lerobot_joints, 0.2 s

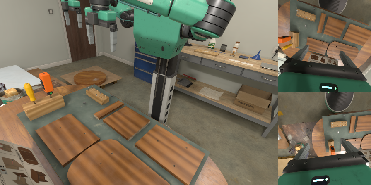R joints -7 122 19 120 123 -83 36, 430 -387 641, 0 0 -100, 0 100 0, 110. L joints 101 20 -81 90 -78 100 -106, 578 16 624, -2 -5 -100, -4 100 -5, 110. Torso joints 813. Base. Camera 970 473 772, -71 -47 -53, -59 81 6
{"right_j1.pos": -7.2, "right_j2.pos": 121.8, "right_j3.pos": 19.4, "right_j4.pos": 120.2, "right_j5.pos": 122.5, "right_j6.pos": -82.8, "right_j7.pos": 35.6, "right_grip.pos": 100, "left_j1.pos": 100.7, "left_j2.pos": 19.7, "left_j3.pos": -80.7, "left_j4.pos": 89.6, "left_j5.pos": -77.9, "left_j6.pos": 100.1, "left_j7.pos": -105.6, "left_grip.pos": 100, "t1.pos": 813.2, "forward.pos": 0.0, "left.pos": 0.0, "turn_left.pos": 0.0}

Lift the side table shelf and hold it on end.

{"right_j1.pos": -7.2, "right_j2.pos": 121.8, "right_j3.pos": 19.4, "right_j4.pos": 120.1, "right_j5.pos": 122.5, "right_j6.pos": -82.9, "right_j7.pos": 35.6, "right_grip.pos": 100, "left_j1.pos": 97.2, "left_j2.pos": 20.6, "left_j3.pos": -79.9, "left_j4.pos": 91.0, "left_j5.pos": -78.3, "left_j6.pos": 95.0, "left_j7.pos": -101.9, "left_grip.pos": 100, "t1.pos": 813.2, "forward.pos": 0.0, "left.pos": -0.1, "turn_left.pos": 0.0}
